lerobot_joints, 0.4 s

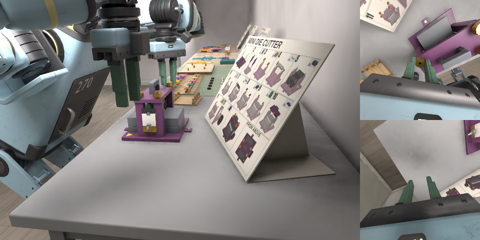R joints 149 78 -93 128 109 -105 64, 370 -355 188, 0 0 -100, 20 98 0, 34. L joints 128 18 -80 120 101 -97 -123, 361 24 142, 0 0 -100, -72 -69 0, 23. Torso joints 332. Base. Camera 552 -825 311, -18 93 -33, 98 17 -4
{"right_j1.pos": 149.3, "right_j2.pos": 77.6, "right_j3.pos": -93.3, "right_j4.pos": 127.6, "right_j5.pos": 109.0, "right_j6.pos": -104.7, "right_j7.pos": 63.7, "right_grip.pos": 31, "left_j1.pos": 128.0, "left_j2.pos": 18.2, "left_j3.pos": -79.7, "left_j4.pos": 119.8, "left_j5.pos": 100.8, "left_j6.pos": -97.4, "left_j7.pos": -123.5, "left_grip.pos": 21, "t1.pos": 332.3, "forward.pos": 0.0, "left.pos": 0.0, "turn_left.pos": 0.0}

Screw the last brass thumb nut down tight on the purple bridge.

{"right_j1.pos": 149.2, "right_j2.pos": 77.6, "right_j3.pos": -93.3, "right_j4.pos": 127.6, "right_j5.pos": 109.0, "right_j6.pos": -104.7, "right_j7.pos": 63.8, "right_grip.pos": 31, "left_j1.pos": 126.8, "left_j2.pos": 18.1, "left_j3.pos": -78.6, "left_j4.pos": 119.8, "left_j5.pos": 100.2, "left_j6.pos": -98.6, "left_j7.pos": -136.6, "left_grip.pos": 11, "t1.pos": 332.3, "forward.pos": 0.1, "left.pos": 0.0, "turn_left.pos": 0.0}
